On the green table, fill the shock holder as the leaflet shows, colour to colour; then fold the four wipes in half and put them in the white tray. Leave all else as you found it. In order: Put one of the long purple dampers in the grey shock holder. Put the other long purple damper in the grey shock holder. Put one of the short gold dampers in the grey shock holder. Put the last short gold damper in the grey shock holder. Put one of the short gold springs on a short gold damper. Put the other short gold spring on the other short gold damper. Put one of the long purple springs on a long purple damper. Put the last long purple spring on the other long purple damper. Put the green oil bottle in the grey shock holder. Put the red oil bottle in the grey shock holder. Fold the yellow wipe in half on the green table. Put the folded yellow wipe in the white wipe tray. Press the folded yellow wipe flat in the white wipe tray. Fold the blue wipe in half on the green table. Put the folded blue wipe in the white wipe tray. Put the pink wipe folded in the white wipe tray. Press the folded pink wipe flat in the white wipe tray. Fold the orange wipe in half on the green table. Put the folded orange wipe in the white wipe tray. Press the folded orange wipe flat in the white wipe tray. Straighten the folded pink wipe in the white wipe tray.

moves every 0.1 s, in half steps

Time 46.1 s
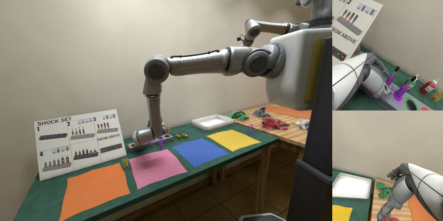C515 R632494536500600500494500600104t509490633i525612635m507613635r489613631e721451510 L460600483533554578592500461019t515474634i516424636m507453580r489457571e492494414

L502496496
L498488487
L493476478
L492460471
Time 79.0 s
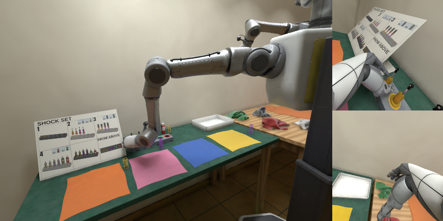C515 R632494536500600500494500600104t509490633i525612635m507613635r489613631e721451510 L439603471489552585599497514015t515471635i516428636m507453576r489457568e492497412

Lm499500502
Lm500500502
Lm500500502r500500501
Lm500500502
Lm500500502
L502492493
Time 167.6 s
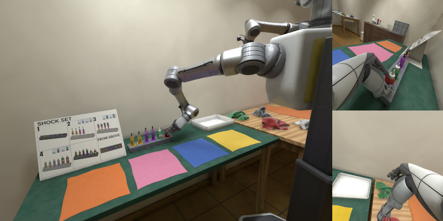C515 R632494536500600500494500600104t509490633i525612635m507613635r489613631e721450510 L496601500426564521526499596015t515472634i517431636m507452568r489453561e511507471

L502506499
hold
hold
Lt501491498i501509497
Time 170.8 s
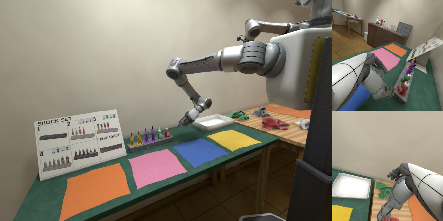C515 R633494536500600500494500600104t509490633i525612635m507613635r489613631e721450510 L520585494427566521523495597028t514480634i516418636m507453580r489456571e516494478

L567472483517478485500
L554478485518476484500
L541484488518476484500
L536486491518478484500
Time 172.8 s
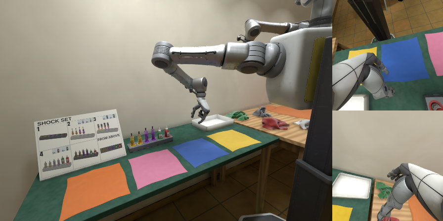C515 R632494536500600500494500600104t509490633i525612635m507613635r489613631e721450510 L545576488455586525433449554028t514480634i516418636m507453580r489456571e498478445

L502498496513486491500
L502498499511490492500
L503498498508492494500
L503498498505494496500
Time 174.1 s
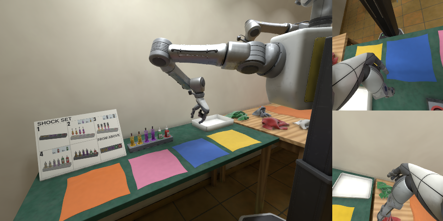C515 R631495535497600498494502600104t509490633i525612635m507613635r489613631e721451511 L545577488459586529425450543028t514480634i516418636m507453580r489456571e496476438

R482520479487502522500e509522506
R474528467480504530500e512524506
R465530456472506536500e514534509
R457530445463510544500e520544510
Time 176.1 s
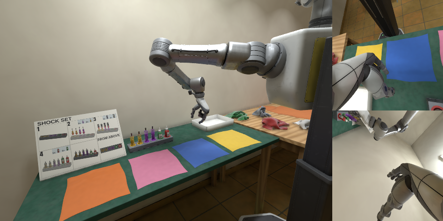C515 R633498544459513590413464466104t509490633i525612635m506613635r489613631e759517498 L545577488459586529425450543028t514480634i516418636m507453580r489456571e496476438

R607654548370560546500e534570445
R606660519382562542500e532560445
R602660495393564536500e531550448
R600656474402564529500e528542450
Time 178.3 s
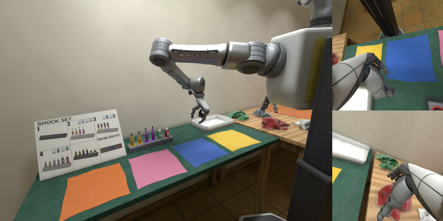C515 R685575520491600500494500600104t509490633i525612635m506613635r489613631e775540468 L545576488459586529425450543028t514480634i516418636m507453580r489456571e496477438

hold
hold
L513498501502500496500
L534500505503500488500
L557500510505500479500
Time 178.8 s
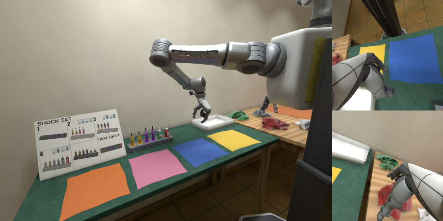C515 R685575520491600500494500600104t509490633i525612635m506613635r489613631e775540468 L550577489464588530422454542028t514480634i516418636m507453580r489456571e496477439

L582498517507498472500
L605494522510496463500
L628486526513494453500
L641474531513490446500e506538532
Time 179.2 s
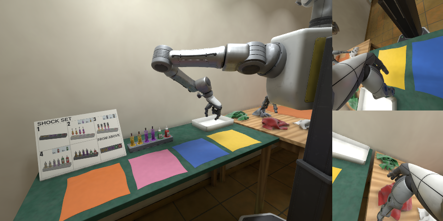C515 R685575520491600500494500600104t509490633i525612635m506613635r489613631e775540468 L576575494490593535410477536028t514480634i516418636m507453580r489456571e497483444

L651458534512484439500e510544535
L654444541513478433500e512552536
L649430548512470432500e512560533
L635418555508462430500e514570529
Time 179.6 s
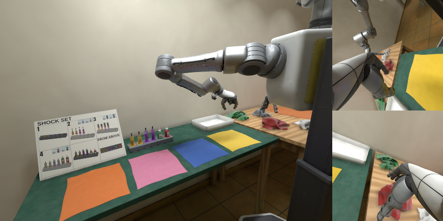C515 R685576520491600500494500600104t509490633i525612635m506613635r489613631e775540469 L609562504526586543404520517028t514480634i516418636m507453580r489456571e500493453

L613412563504454430500
L588416570500446436500
L561428574494440440500e525596521
L533446575485436446500e529604513
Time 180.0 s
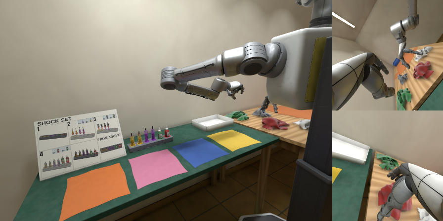C515 R685576520491600500494500600104t509490633i525612635m506613635r489613631e775540468 L627545521542573554423560478028t514480634i516418636m507453580r489456571e505507459

L507474571479432454500e533604508
L488500558473432463500e538600504
L474526546466434473500e541594502
L467548526460438482500e543588501
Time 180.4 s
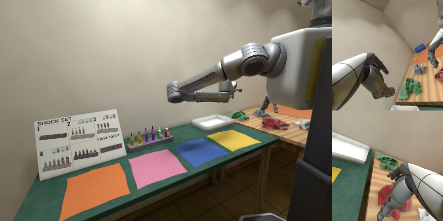C515 R685575520491600500494500600104t509490633i525612635m506613635r489613631e775540468 L623547533533577554461563433028t514480634i516418636m507453580r489456571e512527461

L466564508456444490500e543582498
L469576488453450497500e545578494
L472578471454456501500e544568493
L474574457455464506500e541560492
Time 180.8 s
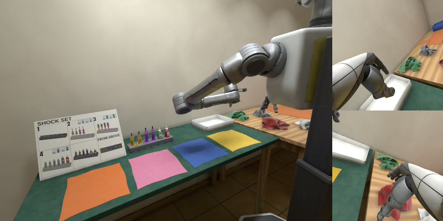C515 R685575520491600500494500600104t509490633i525612635m506613635r489613631e775540468 L616564529520592533491536407028t514480634i516418636m507453580r489456571e520543459

L481566450456472507500e537554493
L485556449460480509500e535544494
L488546449465484510500e531536495
L491536454471488508500e525528497
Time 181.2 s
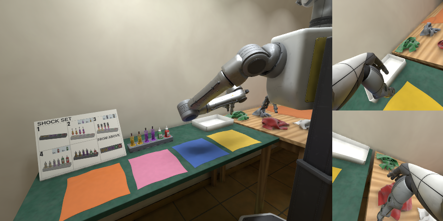C515 R685576520491600500494500600104t509490633i525612635m506613635r489613631e775540468 L612576518512599509503508400028t514480634i516418636m507453580r489456571e527553456

L494526465479492508500e519522499
L495514476486496505500e513512501
L498504487
hold
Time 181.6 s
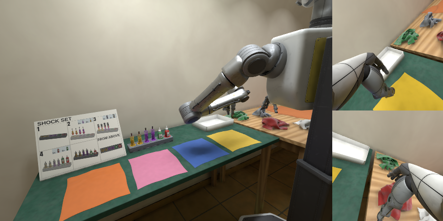C515 R685576520491600500494500600104t509490633i525612635m506613635r489613631e775540468 L611579513509600501506500400028t514480634i516418636m507453580r489456571e530556455

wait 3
L499500498
L497500500
hold
hold
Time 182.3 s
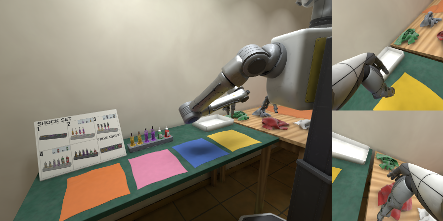C515 R685576520491600500494500600104t509490633i525612635m506613635r489613631e775540468 L611579513509600501506500400028t514480634i516418636m507453580r489456571e530556455

hold
Lt500501500i500499500m500500501
Lt499507501i501491501m499499512r500501505
Lt497518501i504481501m498490533r499500526
Lt496525500i504478500m498460550r498471554
Lt496524498i506480498m500438542r498442554
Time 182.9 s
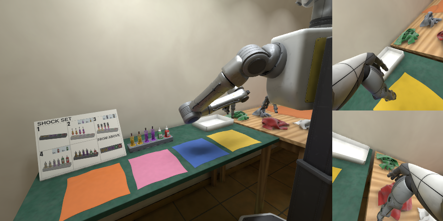C515 R685576520491600500494500600104t509490633i525612635m506613635r489613631e775540468 L611579513509600501506500400057t511496635i519401637m505443614r488456599e530556455

Li506487498m501445522r500440534
Lm502473503r501460508
Lm501490499r501482499
Lr501488498
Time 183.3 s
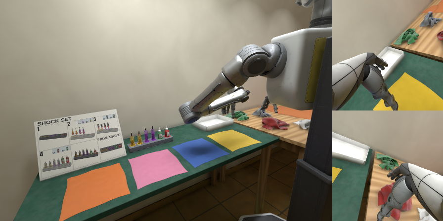C515 R685576520491600500494500600104t509490633i525612635m506613635r489613631e775540468 L611579513509600501506500400104t509510633i525388635m506391635r488394632e530556455

B500500504
B500500515
Lm500499500r500499500 B500500531
B500500545
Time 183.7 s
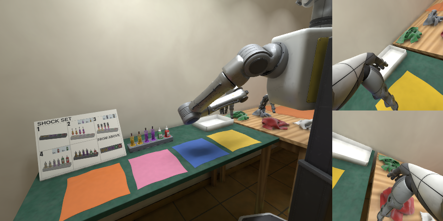C515 R679576522491600499489500599104t509490633i525612635m506613635r489613631e771540474 L606579512509600501511500401104t509510633i525388635m506388635r489386631e527556450

B500500557
B500500565
B500500568
B500500566
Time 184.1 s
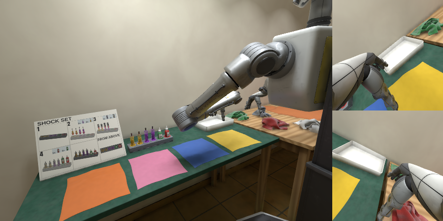C515 R655576525491600497471500596104t509490633i525612635m506613635r489613631e754540496 L585579501508600503529500404104t509510633i525388635m506387635r489387631e519556426

B500500562
B500500553
B500500541
B500500525
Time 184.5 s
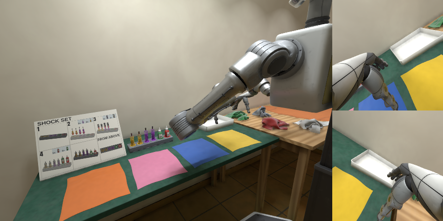C515 R634575525492600496456500590104t509490633i525612635m506613635r489613631e737540512 L568579490508600504544500410104t509510633i525388635m506387635r489387631e516556404

B500500510
hold
hold
hold
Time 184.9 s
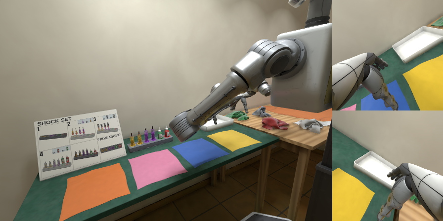C515 R632576524492600496454500589104t509490633i525612635m506613635r489613631e735540513 L567579488508600504546500411104t509510633i525388635m506387635r489387631e516556402

hold
R497502490t500502501i500498501m500498500r500498500 L509502499t501496500i500502500m500503500r500502500
R495508479500502500500t501505501i500495501m500494500r500494500 L520506500500502500500t501492500i500505500m500506500r500506500
R492514471500504500500t501508501i500491501m500491500r500491500 L530510500500504500500t502490500i500508500m500509500r500509500
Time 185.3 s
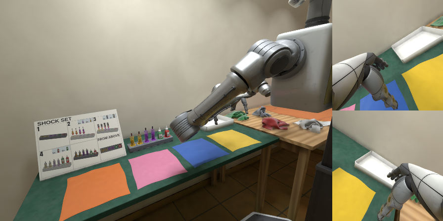C515 R631577522492600496455500589102t509492634i525609636m506611635r489611631e734542513 L569580488508600504545500411099t509506633i525391635m506390635r489389631e517557403

R489516468500504500500t502510500i500492499m500490500r500490500 L534512500500504500500t502490500i500509500m500510500r500510500
R488522464500504500500t502510500m500489500r500490500 L537518500500504500500t502490500i500510500m500511500r500511500
R488528459500504500500t502509500m500489500r500489500 L541524502500504500500t502489501i500510500m500511500r500511500
R485534456500504500500t501509500i500497499m500489500r500489500 L544530500500504500500t501494500i500511500m500511500r500511500
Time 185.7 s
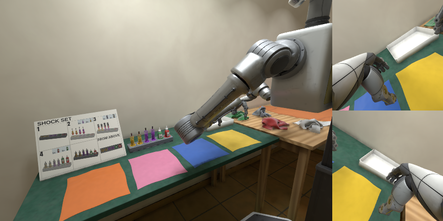C515 R628582515492600496458500591078t511504634i525600635m506597635r489598631e729550510 L577584489508600504543500410074t511494633i525403635m506403635r489402631e522561406

R488540457500504500500t501509500i500493500m500495500r500495500 L545534497500506500500t501495500i500506500m500505500r500505500
R492546459500504500500t501503500i500490500m500495500r500495500e484534475 L541540495t501496500i500505500m500505500r500505500e520516500
R496550464t500503500i500495500 L533544491m500501500
R500554470500502500500t500502500i500495500 L522546489502502499500t500492500i499505500m500503500
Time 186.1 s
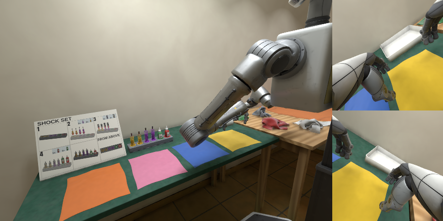C515 R626592507492600497460500592064t512511634i525592635m506590635r489590631e726558503 L586593488508600503540500408061t512488634i525411635m506410635r489410631e528566406

R505554476t500509499i500496500m500498499 L512548486t500500501i500501500m501500500
R506548481t500499500i500499500m500499500 L508544487t500501500m500501500
R506542488t500504500i500497500m500498500e511508487 L505540489
R506538491t499497500i501500500m500501500e507504492 L504536492500500500500
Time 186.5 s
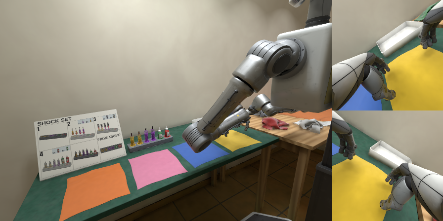C515 R627603503492600497461500592058t513514634i525589635m506588635r489589631e728562498 L588603486508600504539500408059t512487634i525412635m506411635r489411631e530569401

R504532495m500501500e506504491 L502530493
R502522496i500501500 L502522493
R502516496 L501516494
R502508496 L502508496
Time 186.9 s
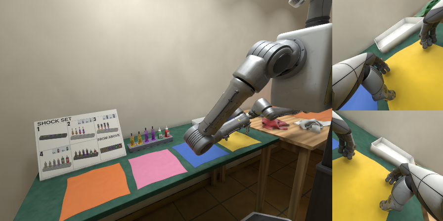C515 R628608502492600497461500592059t512513634i525589635m506589635r489589631e729563496 L588609485508600504539500408060t512487634i525412635m506411635r489411631e531570398

R500502497
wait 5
R499498498
hold
hold
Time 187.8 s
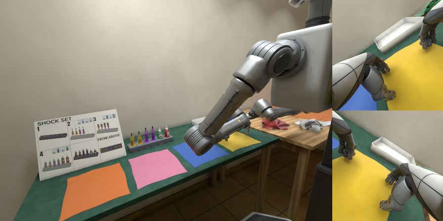C515 R627609502492600497461500592059t512513634i525589635m506589635r489589631e729563496 L588609485508600504539500408060t512487634i525412635m506411635r489411631e531570398

hold
R500504497 L499506498
R500512497 L499512498e497496502
R502516499 L502514499
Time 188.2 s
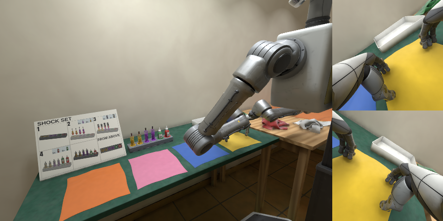C515 R627611502492600496461500592060t512513634i525589635m506589635r489589631e729563495 L588611485508600504540500408060t512487634i525412635m506411635r489411631e531570398

R502516499 L502514499
R502516499 L500516497
R502512499 L499514498
R502510499 L500510497
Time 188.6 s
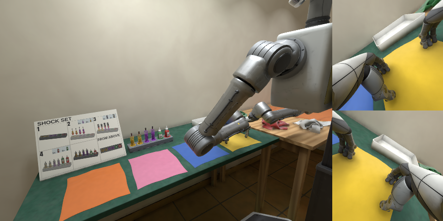C515 R628614502492600497461500592060t512513634i525589635m506589635r489589631e729564494 L588614485508600504540500408060t512487634i525412635m506411635r489411631e531570397

R500508497 L502506499
L502504499
Rm500500501
hold
Lm501500501
Rt500502500i500498500m500499501r500498500 L500502497t500498500i500502500m501501501r500502500
Rt501505500i500495500m500496501r500495500 Lt501495500i500505500m500504501r500505500
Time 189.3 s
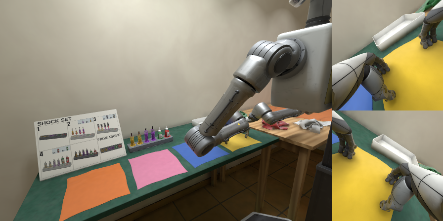C515 R628614502492600497461499592059t512513634i525589635m506589635r489589631e729564494 L588615485508600504540501408059t512487634i525412635m506411635r489411631e532571397

Lm500505500
Rt501505500i500495500m500495500r500495500 Lt501495500i500505500m500505500r500505500
R502504496t501504500i500495500m500495500r500495500 Lt501496500i500505500m500505500r500505500
Ri500495500m501500500r500495500 Li500505500r500505500
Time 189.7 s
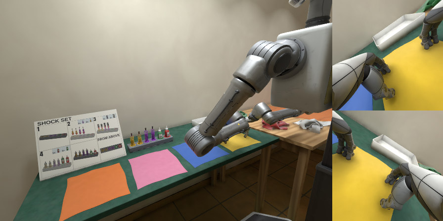C515 R628614502492600498461499592050t513519634i525582635m506587635r489583631e729564494 L588614485508600504540501408050t513482634i525418635m506413635r489417631e532571397

Rt500503500i500495500r500495500 Lt501497500i500505500m500505500r500505500
Rt501503500i500495500r500495500 Lt500497500i500505500r500505500
Rt501503500i500495500r500495500 Lt500497500i500505500m500505500r500505500
Rt501504500i500495500m500500501r500495500 Lt500497500i500505500m500505500r500505500
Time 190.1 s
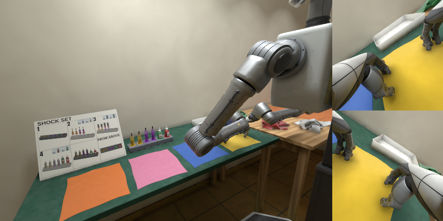C515 R628614502492600497461499592045t514521634i525576635m507589635r489577631e730564494 L588614485508600504540501408043t514478634i525425635m506413635r489423631e532571397

Ri500495500r500495500 Lt500497500i500505500r500505500
Rt501504500i500495500r500495500 Lt500497500i500505500m500501500r499505500
Rt501504500i500495500r500495500 Lt500497500i500505500r499505500
Rt501504500i500495500r500495500 Lt501497500i500505500r500505500
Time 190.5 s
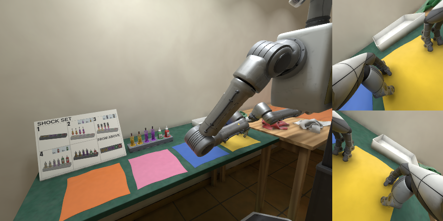C515 R628614502492600497461499592039t514524634i525570635m507589635r489570631e730564494 L588614485508600504540501408037t514475634i525431635m506413635r488430631e532571397

Rt501504500i500495500r500495500 Lt500497500i500505500m500501500r500505500
Rt501504500i500495500r500495500 Lt501497500i500505500m500501500r500505500
Rt501505500i500495500r500495500 Lt500497500i500505500r500505500
Rt501505500i500495500r500495500 Lt501497500i500505500m501500500r500505500
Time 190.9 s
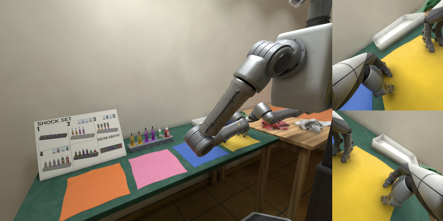C515 R628614502492600497461499592034t515526634i525564635m507589635r489564631e730564494 L588614485508600504540501408031t515472634i525437635m506413635r488436631e532571397

Rt501505500i500495500r500495500 Lt501497500i500505500r500505500
Rt501506500i500495500r500495500 Lt501496500i500505500r500505500
Rt501507500i500495500r500495500 Li500506500r500505500
Rt501507500i500494500r500495500 Lt501496500i500506499r500505500
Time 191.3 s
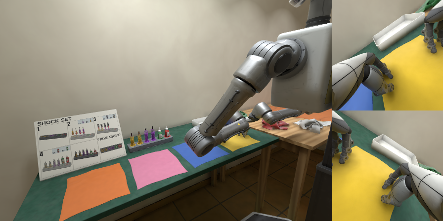C515 R628614502492600497461499592030t515528635i525558636m507590635r489558632e730564494 L588615485508600504540501408026t515469634i525443636m507412635r489442632e532571397

Rt501503499i500494499r500495500 Lt501496500i500506499r500506500
Rt501506499i500496499r499500500 Lt501495500r500505500
Rt502517496i498494498m500496500r500511500
Rt503526492i497491496m500493499 Lt501494500m499500501
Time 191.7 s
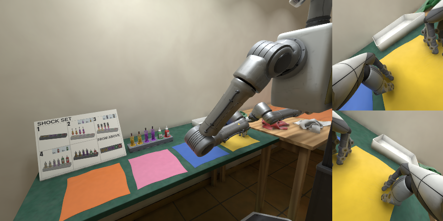C515 R628614502492600497461499592021t516533634i525552635m507589635r488557631e730564494 L588614485508600504540500408022t515468635i525448635m507412635r489448632e531571397

Rt503530488i497487493m500491498 Lt501493498i499502499m499502500r500487500
Rt502523491i497487494m500491499r500502500 Lt502482494i497507497m499505499r500487500
Rt499493503i500501501m500501501r500498500 Lt503473489i496513494m500509498r500490500
Rt499493503i497500500r500494500 Lt502475490i496513494m500509499
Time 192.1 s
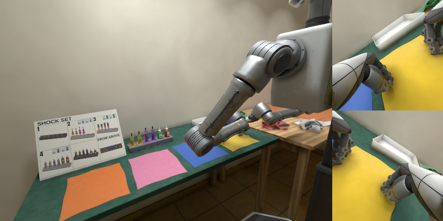C515 R628615502492600497461499592006t518546632i528552635m507585634r489565632e730564494 L588615485508600504539501408010t517458632i523449634m506415634r488436632e531571397

Rt499496503 Lt502478491
Rt500501501r500494500 Lt502480492i497516493
Rt500503501i499499500r500494500 Lt502480492m500504500r500502500
Rt501504500r500494500 Lt499508502i499500500m500498501r500501500
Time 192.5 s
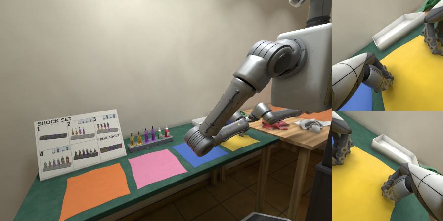C515 R628614502492600497461499592012t517542635i526553635m507587635r489558632e730564494 L588615485508600504539501408005t518456632i524449635m507420634r488436632e532571397

R500500500500500500500t501505500r500494500 Lt499504502m500501501r500504500
Rt501506499 L502500499t500500502m500503501r500506500
Rt501507499 Lt500498501
Rt501509497i499496498m500498500r500511499 Lt501496501m500504501r500506500
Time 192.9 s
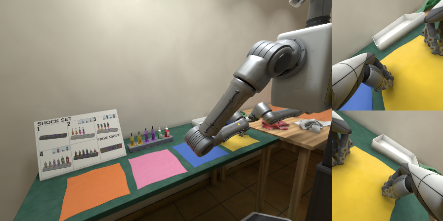C515 R628614502492600497461499592011t517543635i525553635m507587635r489552632e730564494 L588614485508600504540501408009t517460635i525448635m507420635r488442632e532571397

Rt502519493i497490496m500495499 Lt501494500m500505500r500506500
Rt503528487i495484493m500492499 L500502497
R500500497t503529487i494482492m499492499 Lt502491499m500506500
Rt503527487 Lm500506500
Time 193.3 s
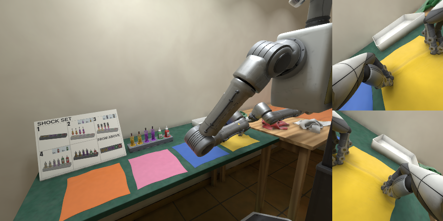C515 R628614502492600497461499592001t518550633i529553635m507581634r489563631e730564494 L588614485508600504539500408006t517458636i526448635m507424636r488448632e531571397

Rt499496501i496498499m500501501 Lm500506500
Rt500498501m500499501r500497500 Lm500506499
Rt500500501m500497501r500496500 Lt501488496i498507498m500503499r500495500
Lt503477491i496512495m500506497
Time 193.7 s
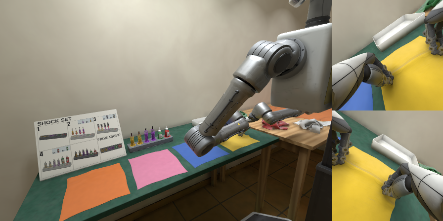C515 R628614502492600497461499592005t518546635i526555636m506579635r489561631e730564494 L588614485508600504539501408002t517455636i526446636m507426636r489448631e531571397

Rm500496501r500496500 Lt504468486i494517492m499509497
Rm500495500r500496500 Lt504469486i493518492
Rm500495500r500496500 Lt503471486
Rm500494499r500496500 Lt503473487
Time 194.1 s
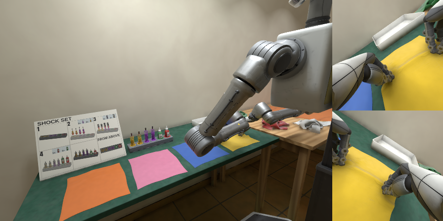C515 R628614502491600497461499592003t518547635i526556636m506577636r489557631e730564494 L588615485508600504539500408000t519448634i529446636m506434633r489444631e532571397

Rm500494499r500496500 Lt503474487i491517492r500501500
Ri499498499m500494499r500496500 Lt503474488
Rm500495500 Lt503475488
Rm500495500 Lt502476488
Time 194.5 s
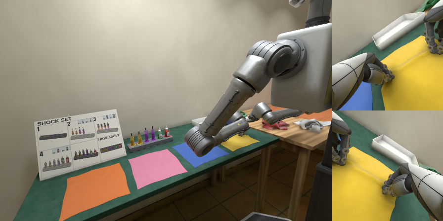C515 R628614502491600497461499592001t518547635i526557636m506573636r489552631e730564494 L588615485508600504539500408000t519446633i529444636m506434633r489445631e532571397

Rm500495500 Lt502476488i491519491
Rt501506498i498495498m500498499r500506500 Lt502476488
Rt502517494i497489496m500495498 Lt502476488
Rt503527488i495483493m500492497r500505500 Lt502476488
Rt503529486i495481492m500492497 Lt502476488
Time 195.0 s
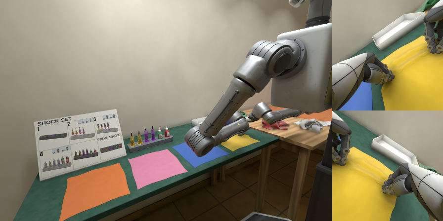C515 R628614502491600497461499592000t519551634i526558637m506570635r489557631e730564494 L588615485508600504540500408000t519445633i529445636m506434633r489445631e532571397

Rt503527487 Lt502476488
Rt503526487i497479491m500494498 Lt502477488
Rt503526487 Lt502477489
Rt503526487 Lt502477489
Rt503526487r500500501 Lt502477489i491519492
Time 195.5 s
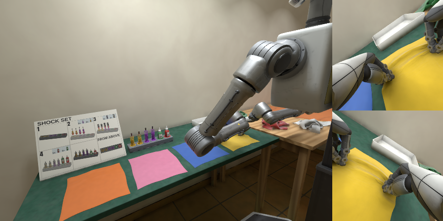C515 R628614502491600497461499592000t519552634i525559637m507567634r489557631e730564494 L588615485508600504539500408000t519445633i529445636m506434633r489445631e532571397

Rt503526487 Lt502477488
Rt503526487 Lt502477488m500501499
Rt503526487 Lt502476488i492522491
Rt503526487 Lt503475488
Rt503526487 Lt503475488
Rt503526487 Lt503475488
